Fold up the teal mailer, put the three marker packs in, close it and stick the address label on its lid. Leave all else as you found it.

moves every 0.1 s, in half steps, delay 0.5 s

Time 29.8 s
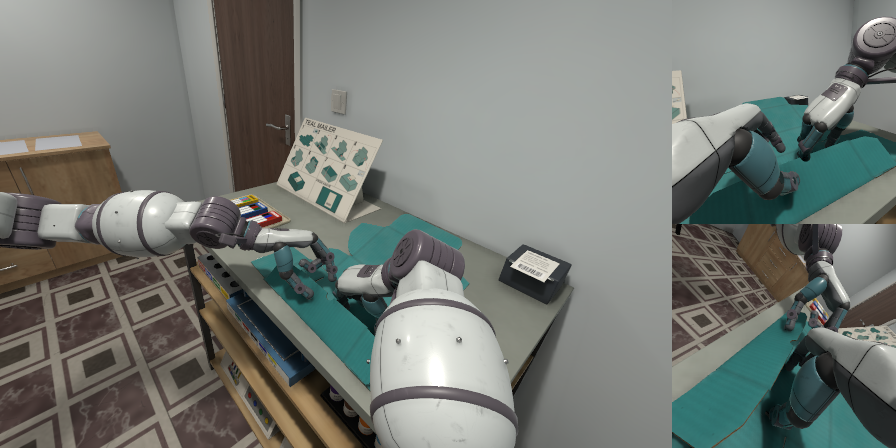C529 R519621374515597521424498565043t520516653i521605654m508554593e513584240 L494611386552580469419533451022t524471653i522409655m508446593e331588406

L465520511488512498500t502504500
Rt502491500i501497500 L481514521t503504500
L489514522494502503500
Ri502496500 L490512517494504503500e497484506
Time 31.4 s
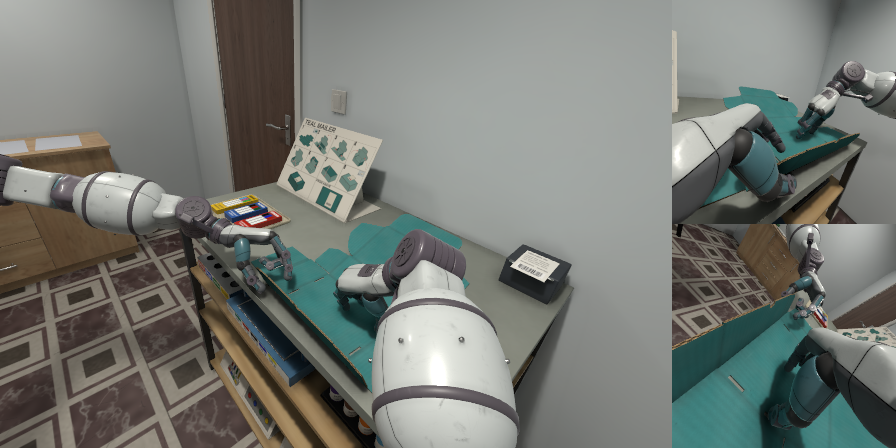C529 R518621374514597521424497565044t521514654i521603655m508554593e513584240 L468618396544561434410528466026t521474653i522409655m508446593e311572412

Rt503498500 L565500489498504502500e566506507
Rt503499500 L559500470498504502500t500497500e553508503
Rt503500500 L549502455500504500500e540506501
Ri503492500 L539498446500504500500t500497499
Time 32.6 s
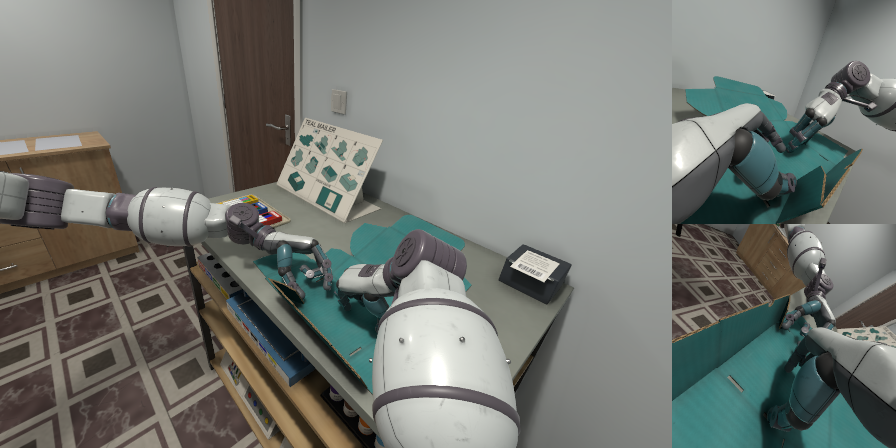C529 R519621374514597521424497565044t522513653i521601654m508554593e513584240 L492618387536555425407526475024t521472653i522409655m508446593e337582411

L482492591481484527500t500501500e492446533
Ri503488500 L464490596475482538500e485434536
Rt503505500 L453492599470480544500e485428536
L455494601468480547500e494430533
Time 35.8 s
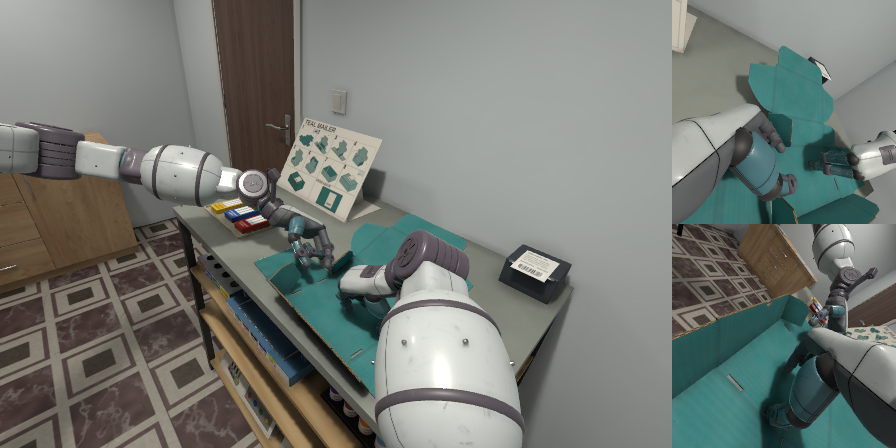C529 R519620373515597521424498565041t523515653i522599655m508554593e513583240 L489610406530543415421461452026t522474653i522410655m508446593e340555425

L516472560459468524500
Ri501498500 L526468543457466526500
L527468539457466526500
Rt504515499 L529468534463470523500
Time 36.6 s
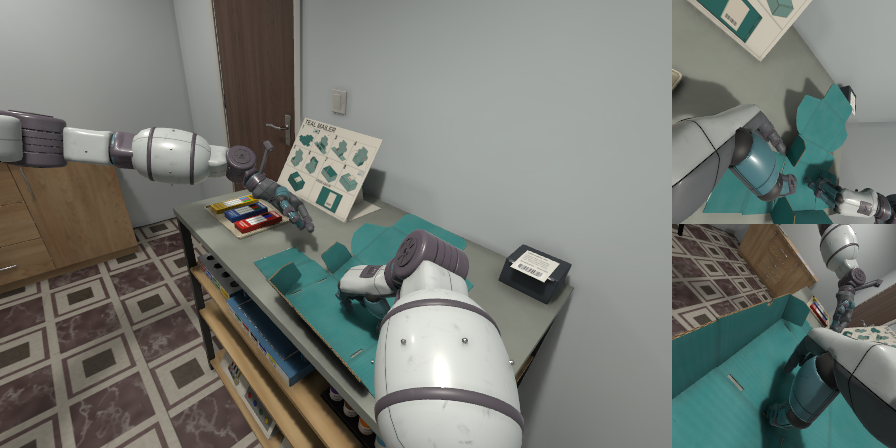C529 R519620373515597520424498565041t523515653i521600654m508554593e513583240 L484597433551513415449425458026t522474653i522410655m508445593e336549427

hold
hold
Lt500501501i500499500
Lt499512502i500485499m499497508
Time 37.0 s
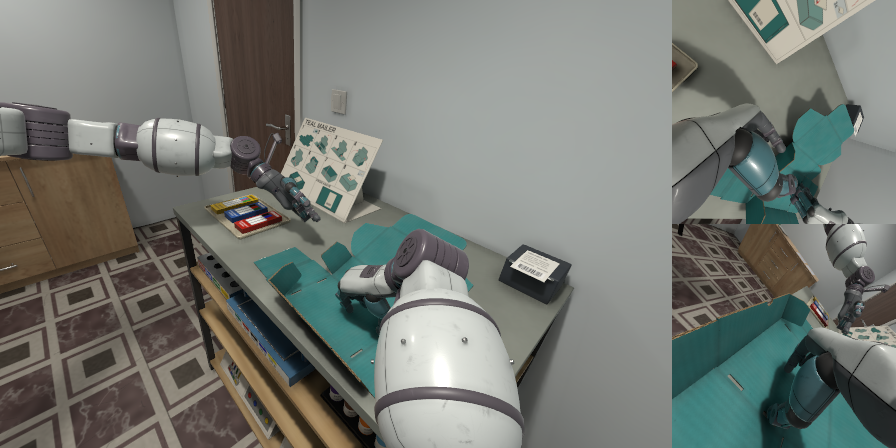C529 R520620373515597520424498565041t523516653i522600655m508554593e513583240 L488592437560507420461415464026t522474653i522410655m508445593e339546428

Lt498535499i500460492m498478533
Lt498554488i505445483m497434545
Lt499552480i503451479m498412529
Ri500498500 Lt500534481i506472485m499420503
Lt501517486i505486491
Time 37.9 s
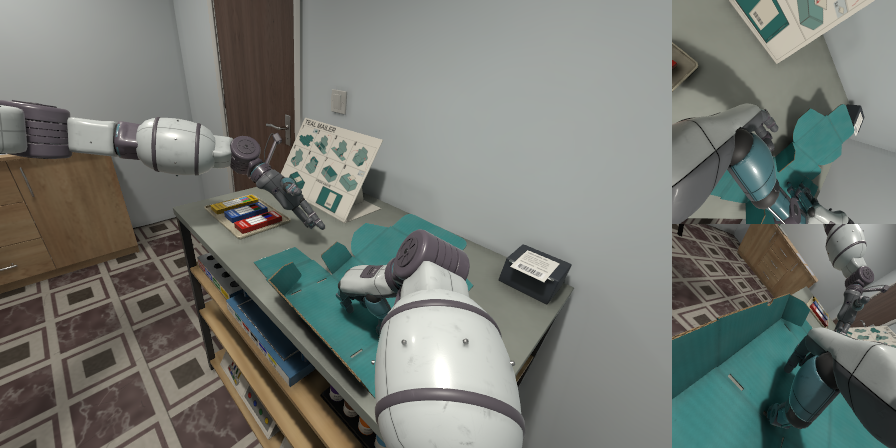C529 R520620373515597521424498565041t523516653i521600655m508554593e513583240 L487592437560507420461415464119t520533641i525349636m505369641e338546428

L531524488498506498500
L547538474496506499500
L553542459
L550536451498500498500
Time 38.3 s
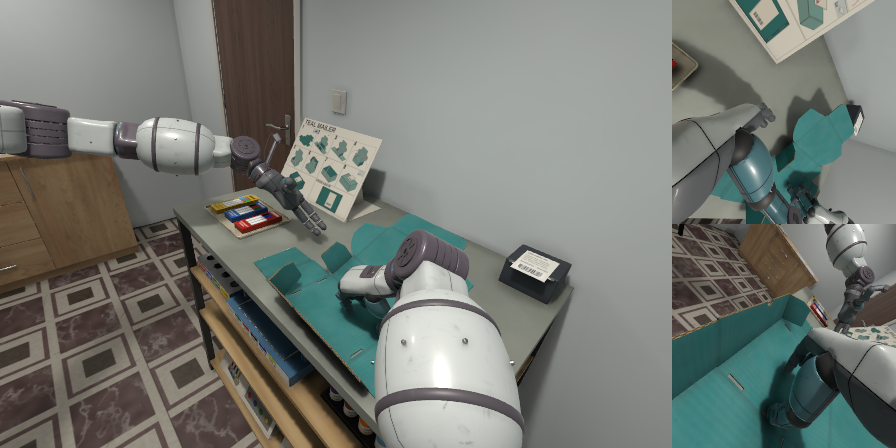C529 R520620373515597520424498565041t523516653i521600654m508554593e513583240 L487592437560507420461415464119t521544630i530340631m506340631e338546428

L544520450e526508497
Ri501498501 L542508452e524500499
L542504452e524498499
Rt503513499 L544504452e528502498
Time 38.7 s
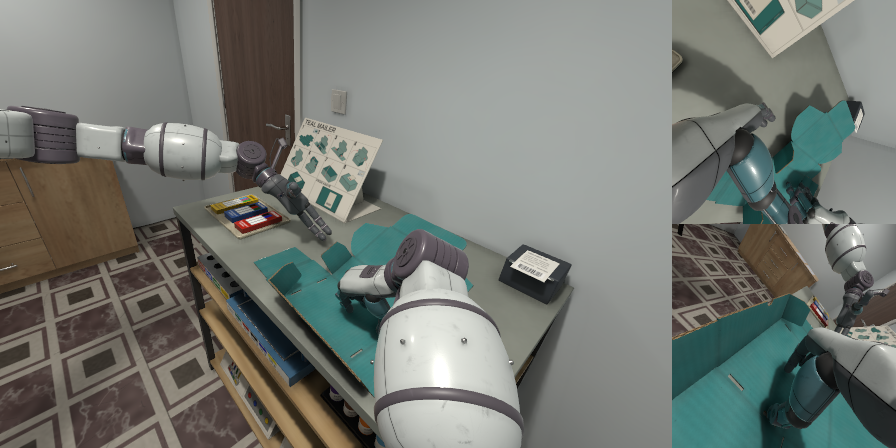C529 R520620373515597520424498565041t523516653i521600654m508554593e513583240 L493597432557505418459415467119t521545630i530340631m506339632e346551427

L544502452498500498500e528502498
L527502458497504494500e515514494
Ri501499501 L498498468498512482500e490534489
L467500480504520469500i500501500
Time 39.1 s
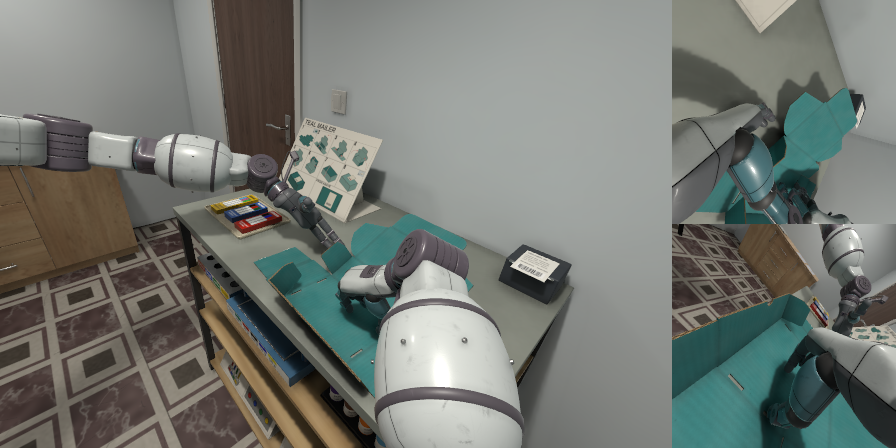C529 R520620373515597520424498565041t523516653i521600654m508554593e513583240 L502600422557504418458415467119t521545630i530340631m506340632e351552426

L444512485510530456500
L438520490518534451500
Ri500499500 L441530494521536449500
Rt503512499 L449532497526536452500
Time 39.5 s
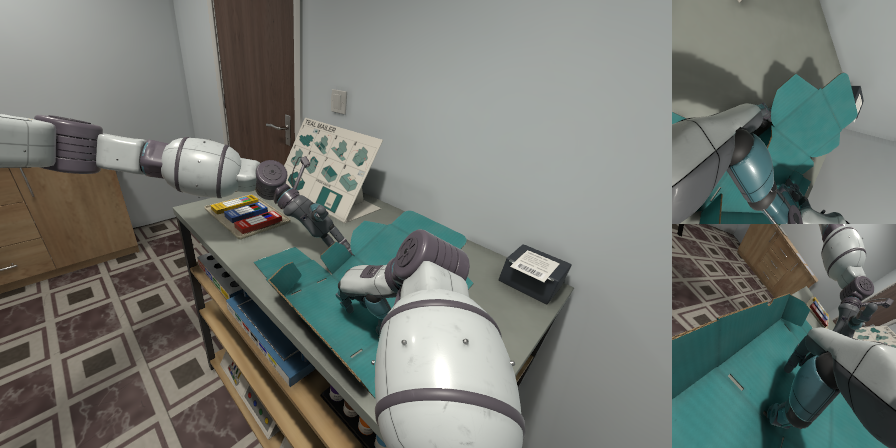C529 R520620373515597521424498565041t523516653i521600655m508554593e513583240 L509599411556502417455416468119t521545630i530340630m506340632e354555425

L457538496530536456500e515540478
Ri501499500 L465536497537534459500i499502502
L469540498541530460500i499503503
L473542496546524464500i499504503
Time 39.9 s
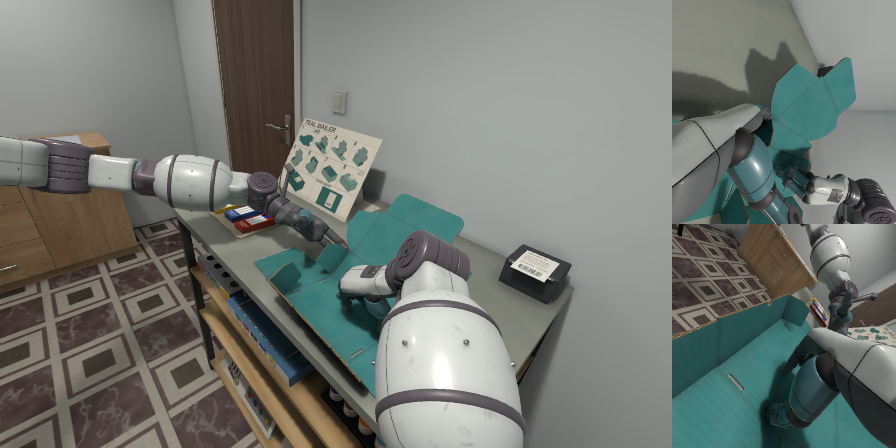C529 R519620373515597521424497565041t523516653i521600655m508554593e513584240 L497601407537496407427437473119t521545630i530339629m506340632e348569419

L481544490550514465500e481512492
L487542481548498469500i499506504e451508494
Rt503511499i500499499 L498534470542478480500
L507526459527460490500i500507504
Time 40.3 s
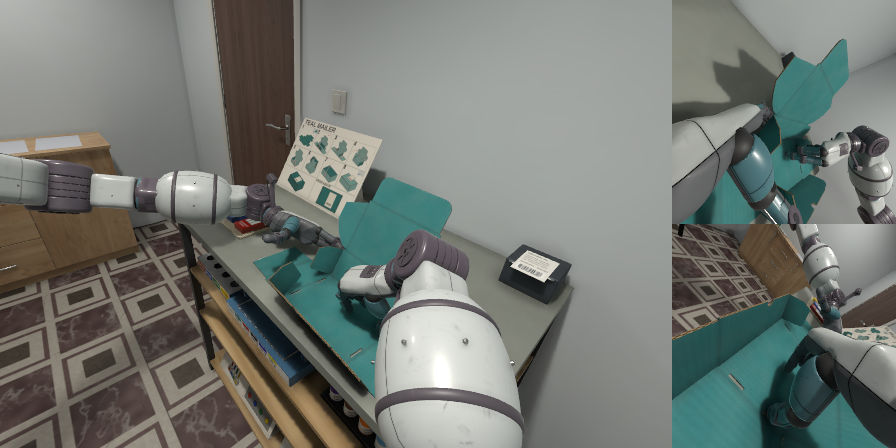C529 R519620373515597521424498565041t523516653i521600655m508554593e513583240 L487608406515511402406470483119t521545630i530337628m506340632e350576415

Rt503510499 L514514452514448496500
Ri501498500 L518506453504448499500i501506504e434488501
Ri501498501 L516498468498462500500
L515496478494476503500
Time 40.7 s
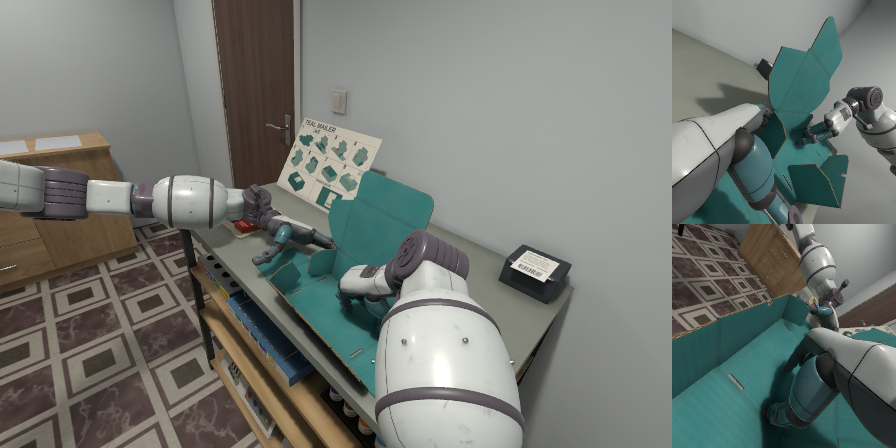C529 R520620373515597520424498565041t523516653i522601655m508554593e513583240 L484617404517540410402499481119t521545630i529338629m506340632e341578414

L514496486495484505500
Ri501498501 L513496488497486504500e512442533
L510496487496488503500t501500500i502503503
L508496487i502502502
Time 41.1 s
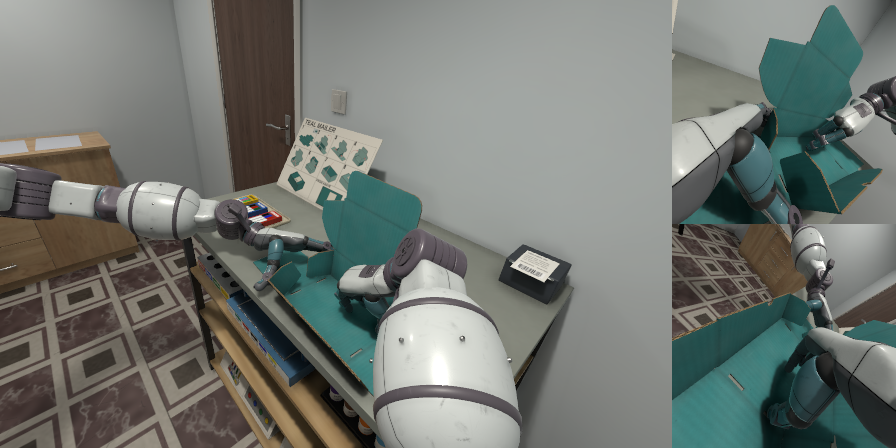C529 R519621373516597520424499565041t523516653i521601653m508554593e513583240 L487620396546548425414504449119t521545630i528341630m506339632e328575414

Ri500500501 Lt504500500i503502502
Rt504512500 Lt505500500i503502502
Ri500500501 Lt506500500i503501502
Lt504496502i502500500m500503503
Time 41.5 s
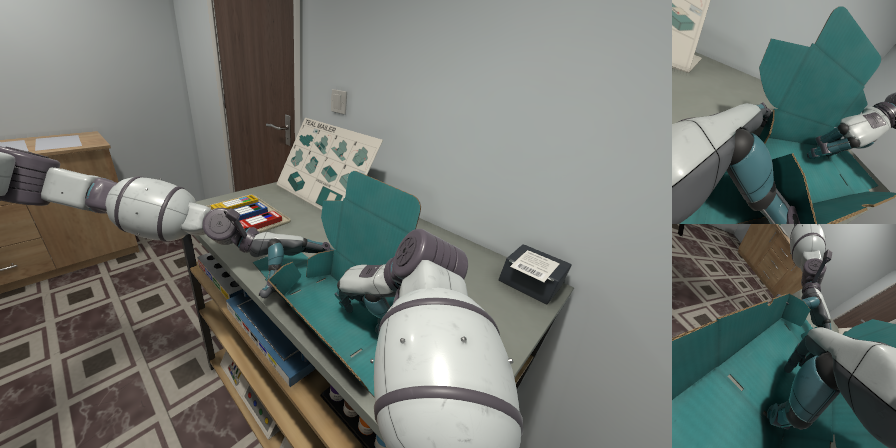C529 R519620373515597520424498565041t523515653i522599654m508554593e513584240 L489619395553548430421500439119t519545630i529342631m506339632e329565420

Lt503493506i501500500m500507506
Ri500501500 Lt503490510i501500500m500510509
Ri499502500 Lt503488511m500511509
Rt504513499 Lm500511509
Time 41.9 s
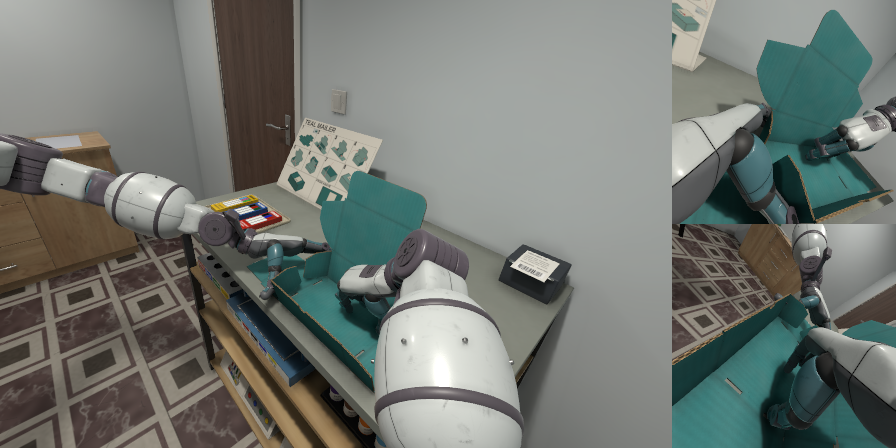C529 R519620373515597521424498565041t523515653i522599655m508554593e513583240 L489618394555547431422499438119t518545629i529341631m506339632e329563421

Lt504488508m500511508
Lt505492506i501505503m500500499
Ri500502501 Lt504497501i501506504
Ri500502500 Lm500497496
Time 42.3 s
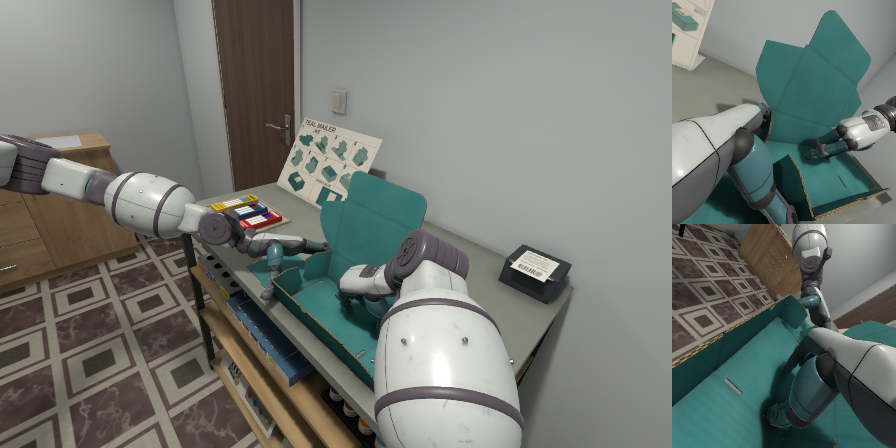C529 R519620373515597520424498564041t522515654i522599655m508554593e513583240 L489618393554547430421499438119t517540635i528339630m506350641e329563421

Lt503499499i501503502m500500498
L506506503t502497501
L504506503500496498500
Rt504513498 L504504503
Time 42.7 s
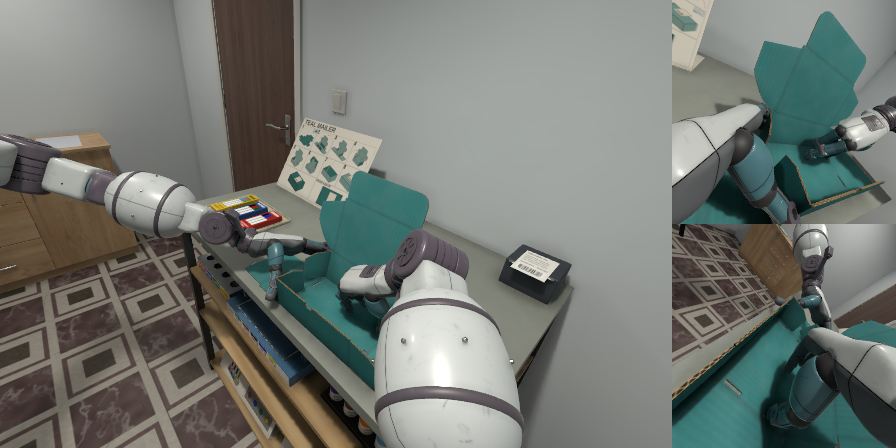C529 R519620373515597520424498565041t522515654i521600655m508554593e513583240 L489617393554547430421499438119t518536638i529341631m506352643e330563421

L503504506500496498500
L505504507500496498500
L503504510499494496500t501497502i501501501
Rt504513499 L502502512499492496500e488522487
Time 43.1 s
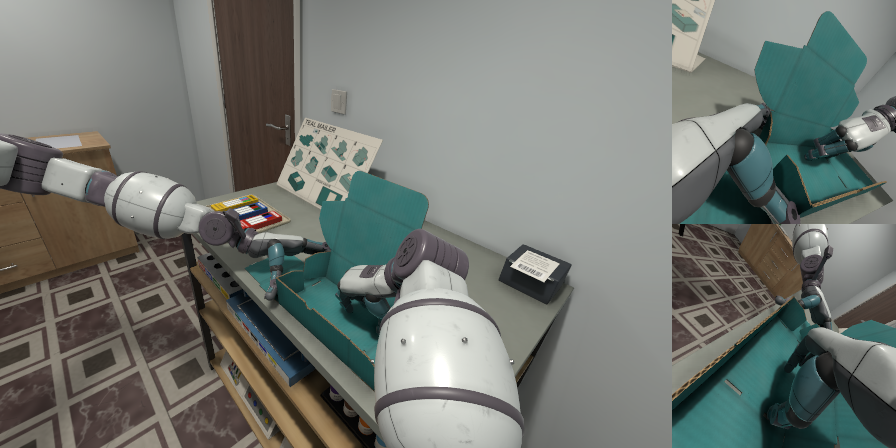C529 R520620373515597520424498565041t522515653i521600654m508554593e513583240 L490618393555547431422500437119t519537636i529343632m506352641e330563421

L502502512499492496500e486526484
L502500512499494496500t500497502e485532482
L501502510499494496500t500498501
Ri500500501 L499502510499494496500m500500501
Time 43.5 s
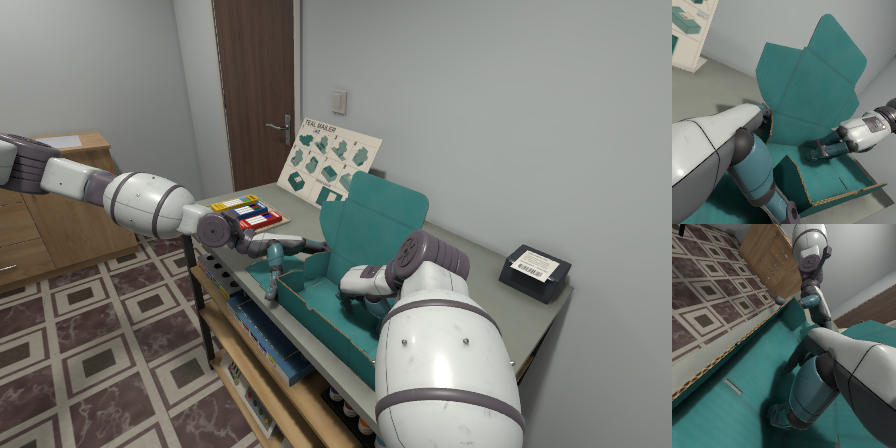C529 R520621373515597521424498565041t522516653i521601654m508554593e513583240 L489617394557547432423501436119t519537636i529343632m506352641e329563421

Ri501500501 L499502508499496496500
Rt504512500 L501502508
L503502506500498498500t499499501
Ri501499500
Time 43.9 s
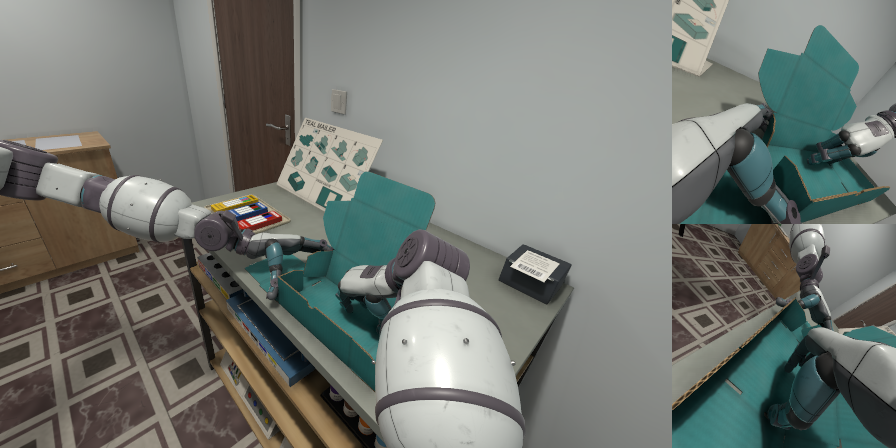C529 R520621373515597521424498565041t522516653i521601654m508554593e513583240 L489617395560545434425502433119t519536637i529343632m506352641e326568418

hold
Lt500499501
Ri501498500
hold
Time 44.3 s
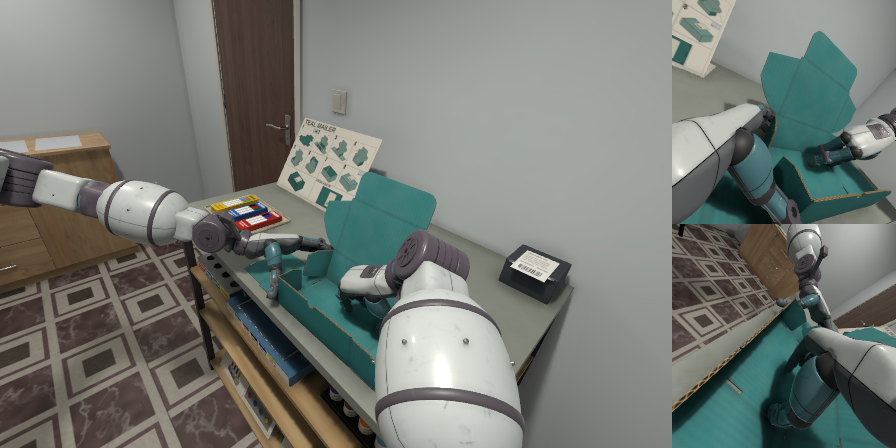C529 R520620373515597521424498565041t522517653i521601655m508554593e513583240 L489617396562544435427503432119t519535637i529343632m506352642e325570417

hold
Rt504511500 Li501502502
Ri501497501
Rt504510499 Lt500499501
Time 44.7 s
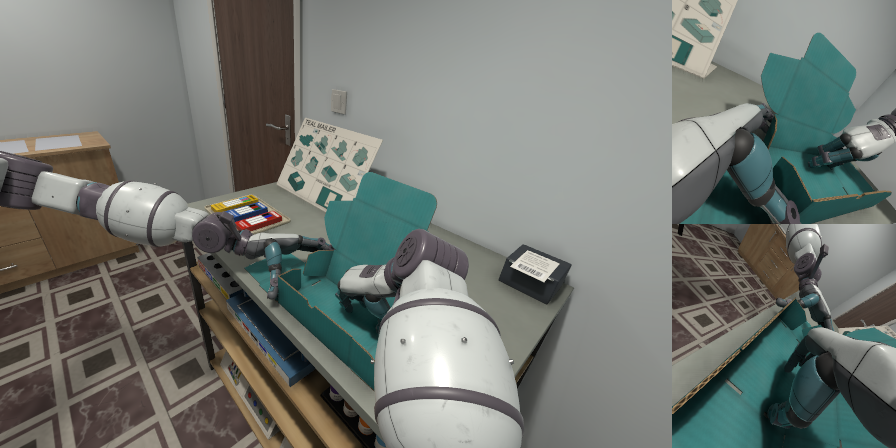C529 R520620373515597520424498565041t522516653i521601654m508554593e513583240 L489617396562544435427503432119t519535638i529342632m506352642e325571416

L503504504
Lt500498502i501503502m500501501
hold
Ri501497500 Lt499497502i501503502
Lt499496502i501504502m500501500
Lt499496503m500502501
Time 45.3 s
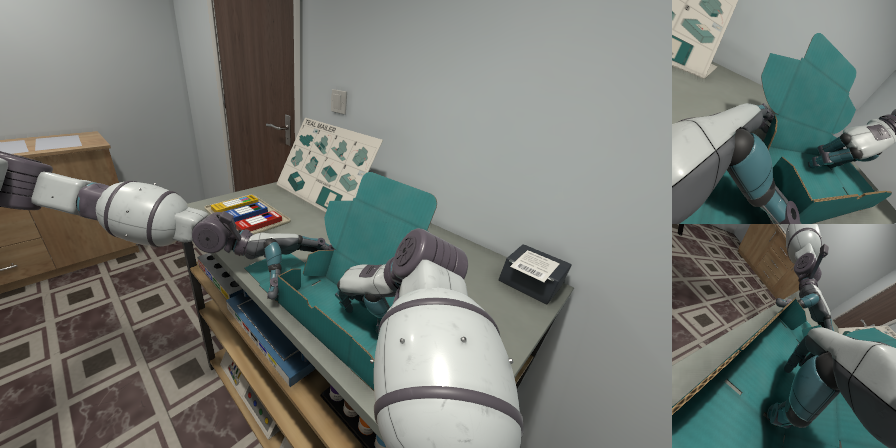C529 R519620373515597520424498565041t522516653i521601655m508554593e513583240 L489617396562544435427503432119t519535638i529343633m506352642e325571416

Lt500496503i501504503
Lt500496503
Rt504510499 Lt500495503i500504503
L502504502t500495503i500505503m500502501
Lt500494503i500506503
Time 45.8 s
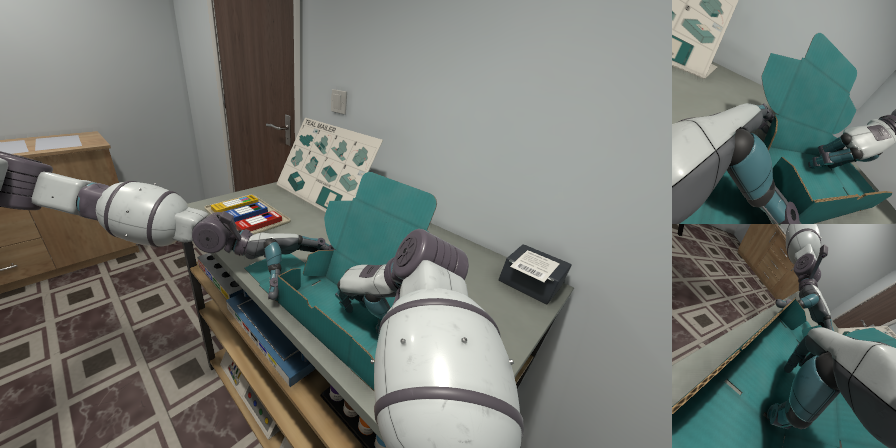C529 R519620373515597520424498565041t522516653i521601655m508554593e513583240 L489617396562544435427503432119t518534639i530344634m506354643e325571416

Lt500494503i500507504m500503501
Ri501497500 Lt500493503m500503501
Lt499493503i500506503m500504501
Lt499492504i500505503m500504502
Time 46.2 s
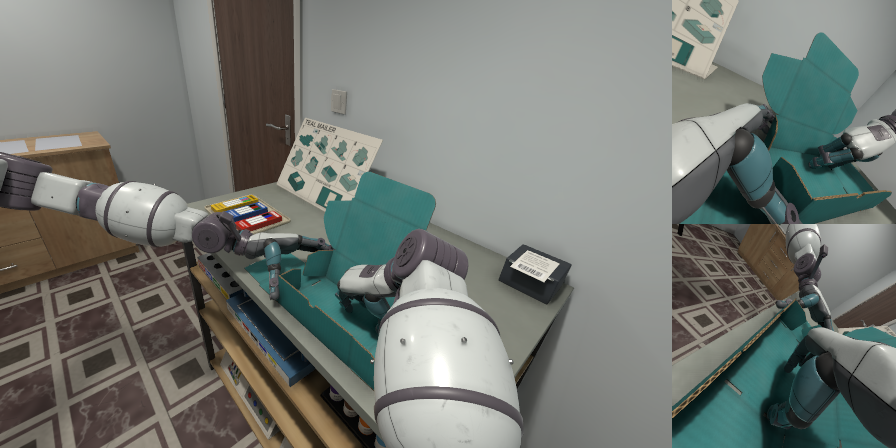C529 R519620373515597521424498565041t522516653i521600655m508554593e513583240 L489617396563544436427504432119t518531642i530345635m506355644e324571416

Lt499491504i500505503m501504502
Ri501496501 Lt499490504i500505503m501504502
Lt499489504m501505502
Li500505503m500506502
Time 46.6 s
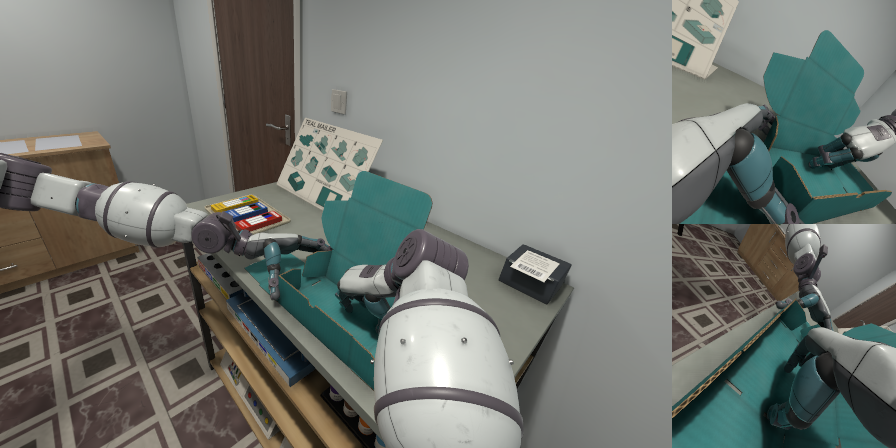C529 R519620373515597521424498565041t522516653i521601654m508554593e513583240 L489617396563544436427504432119t519530642i530349637m506357645e324572416

Rt503510500 Lt499490504m500507502
Ri501496500 Lt499490504m500507502
Lt499490504m500507503
Lt499490504i499503502m500508503
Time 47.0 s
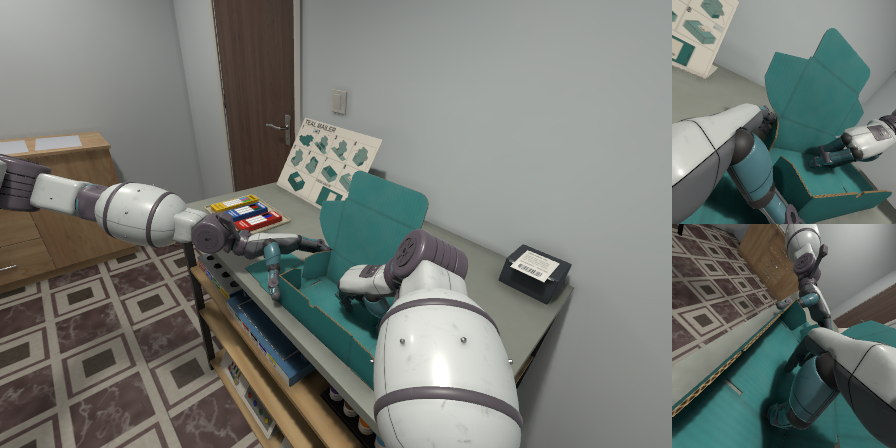C529 R519620373515597521424498565041t523516653i521600655m508554593e513583240 L489617396563544436427504431119t519527643i530352639m507359646e324572416

Ri502496500 Lt499490504
Lt499489504m500509503
L504504499i500502502m500509503
L504504497t499489504m500509503
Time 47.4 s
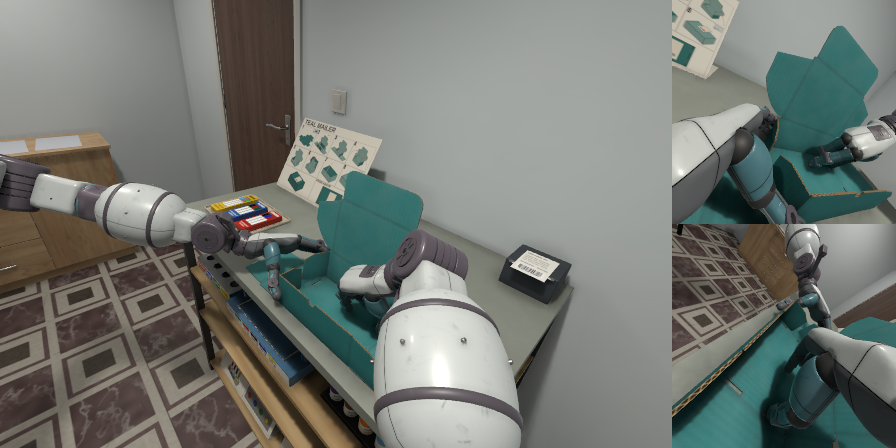C529 R519620373515597520424498565041t522516653i521600655m508554593e513583240 L489617396563544436427504431119t518525644i530354640m507360647e324572416

Lt499488504i500502502m500510503
L504504497m500511503
Ri503496500 Lt499488504i500502501m500511503
Lt499488504m500511503
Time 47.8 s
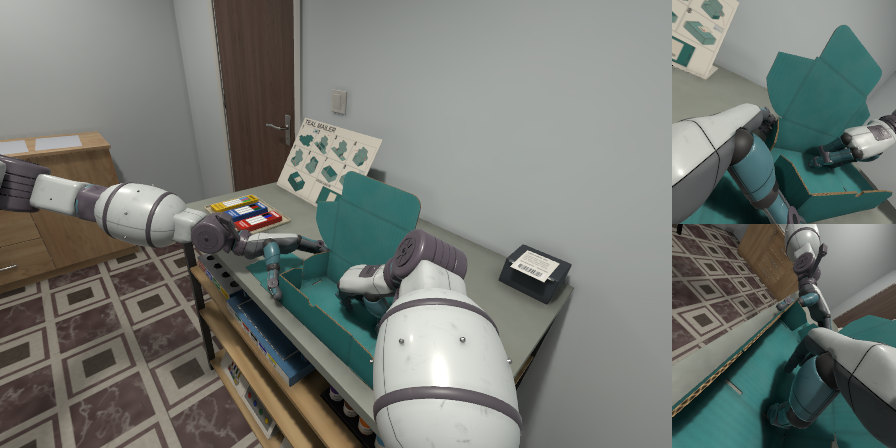C529 R519620373515597520424498565041t522516653i521600655m508554593e513583240 L489617397563544436427504431119t518524645i529356642m507361649e324572415

Lt499488504m500511503
hold
Lt498489503i500507503
Rt503510499
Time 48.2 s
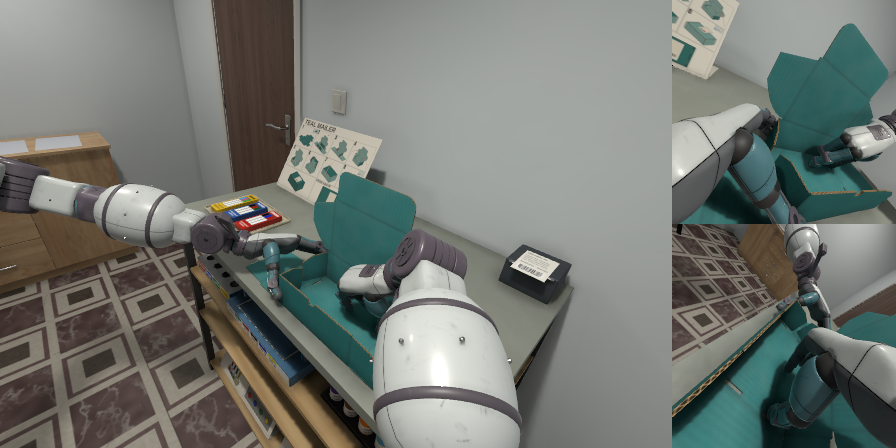C529 R519620373515597520424498565041t522516653i521600655m508554593e513583240 L488617396563544436428504431119t518523645i529357643m507362649e323573415

hold
Lt499489504
R500524500t503509499i502496500 Li501503502
R500506500t503507499i502498500
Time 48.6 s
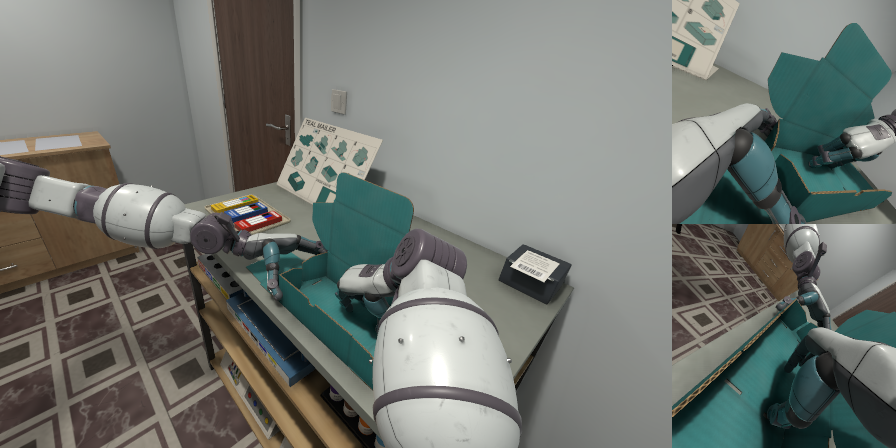C529 R519620373516597520424499566041t523516653i521601654m508554593e513583240 L488617396563544436428504431119t518523646i529359644m507362650e323573415

R500486498497502504500t503507500
R504462481499508510500t503506500i502498501
R513448458502514516500t501502500i500502500
R529460428501514522500t497494500i498503500 L504502499t499489503i499505502
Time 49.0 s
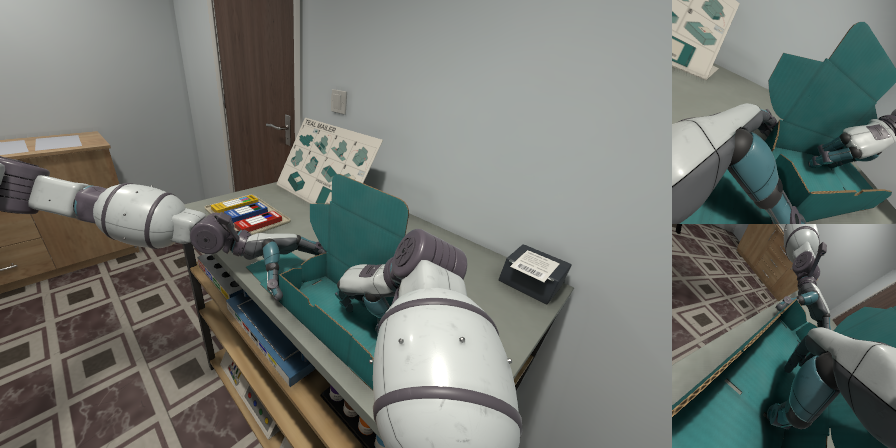C529 R519620373516597520424498565041t523516653i521601654m508554593e513583240 L488617396563544436427504431119t518522646i529362645m507363650e323573415

R546482407497512527500t496493501 L508502503t499488503i500507503m499512503
R564498403497508527500t497494500 L517504510
R574504405497508525500 L522504515
R579508409499506520500 L522504517
